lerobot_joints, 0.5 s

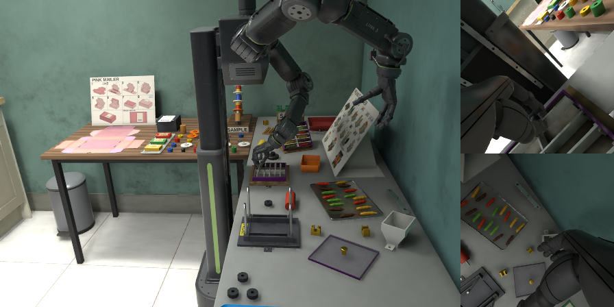R joints -42 129 21 99 119 -68 12, 421 -360 376, -70 -12 -71, 70 13 -71, 81, tips 13 -10 103, 18 89 104, 3 90 105, -11 90 102, -24 88 86. L joints 39 15 -115 98 -101 69 80, 78 23 45, -13 -2 -99, 98 -14 -13, 0, tips 12 -35 103, 19 -44 105, 6 -43 105, -9 -36 47, -18 -35 43. Torso joints 833. Base. Camera 178 -1492 716, -13 92 -37, 99 12 -6
{"right_j1.pos": -42.3, "right_j2.pos": 129.4, "right_j3.pos": 20.7, "right_j4.pos": 99.1, "right_j5.pos": 119.1, "right_j6.pos": -67.8, "right_j7.pos": 12.4, "right_grip.pos": 100, "right_thumb_x.pos": 12.5, "right_thumb_y.pos": -10.4, "right_thumb_z.pos": 103.3, "right_index_x.pos": 17.8, "right_index_y.pos": 89.0, "right_index_z.pos": 104.3, "right_middle_x.pos": 3.3, "right_middle_y.pos": 89.6, "right_middle_z.pos": 105.3, "right_ring_x.pos": -10.5, "right_ring_y.pos": 89.9, "right_ring_z.pos": 102.2, "right_little_x.pos": -23.7, "right_little_y.pos": 87.9, "right_little_z.pos": 85.8, "left_j1.pos": 39.0, "left_j2.pos": 14.6, "left_j3.pos": -114.5, "left_j4.pos": 97.7, "left_j5.pos": -101.2, "left_j6.pos": 69.0, "left_j7.pos": 80.1, "left_grip.pos": 0, "left_thumb_x.pos": 12.1, "left_thumb_y.pos": -34.6, "left_thumb_z.pos": 103.3, "left_index_x.pos": 19.2, "left_index_y.pos": -44.2, "left_index_z.pos": 104.8, "left_middle_x.pos": 5.5, "left_middle_y.pos": -43.4, "left_middle_z.pos": 105.4, "left_ring_x.pos": -8.7, "left_ring_y.pos": -35.7, "left_ring_z.pos": 47.1, "left_little_x.pos": -18.3, "left_little_y.pos": -34.8, "left_little_z.pos": 42.9, "t1.pos": 833.0, "forward.pos": 0.0, "left.pos": 0.0, "turn_left.pos": 0.0}

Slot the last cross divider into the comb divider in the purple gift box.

{"right_j1.pos": -42.3, "right_j2.pos": 129.4, "right_j3.pos": 20.7, "right_j4.pos": 99.1, "right_j5.pos": 119.1, "right_j6.pos": -67.8, "right_j7.pos": 12.4, "right_grip.pos": 100, "right_thumb_x.pos": 12.5, "right_thumb_y.pos": -10.3, "right_thumb_z.pos": 103.3, "right_index_x.pos": 17.8, "right_index_y.pos": 89.0, "right_index_z.pos": 104.3, "right_middle_x.pos": 3.3, "right_middle_y.pos": 89.6, "right_middle_z.pos": 105.3, "right_ring_x.pos": -10.6, "right_ring_y.pos": 89.9, "right_ring_z.pos": 102.2, "right_little_x.pos": -23.7, "right_little_y.pos": 87.8, "right_little_z.pos": 85.8, "left_j1.pos": 38.9, "left_j2.pos": 14.4, "left_j3.pos": -114.5, "left_j4.pos": 97.4, "left_j5.pos": -101.2, "left_j6.pos": 69.1, "left_j7.pos": 80.1, "left_grip.pos": 0, "left_thumb_x.pos": 13.4, "left_thumb_y.pos": -60.9, "left_thumb_z.pos": 88.5, "left_index_x.pos": 15.9, "left_index_y.pos": -28.2, "left_index_z.pos": 96.6, "left_middle_x.pos": 4.1, "left_middle_y.pos": -27.7, "left_middle_z.pos": 95.4, "left_ring_x.pos": -8.8, "left_ring_y.pos": -35.9, "left_ring_z.pos": 47.1, "left_little_x.pos": -17.9, "left_little_y.pos": -34.8, "left_little_z.pos": 42.8, "t1.pos": 832.8, "forward.pos": -0.2, "left.pos": 0.0, "turn_left.pos": 0.0}
